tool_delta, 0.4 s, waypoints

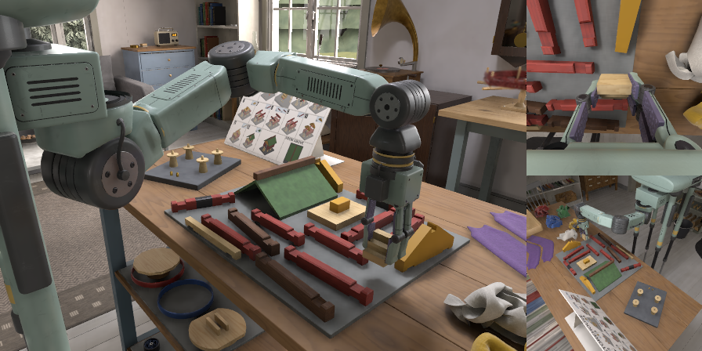R 207 372 620, 0 100 0, 65 0 -76, 43. Base. Camera 1253, 0 37 93, 100 0 0

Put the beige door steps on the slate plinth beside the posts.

R494358480500500491490 B500500500
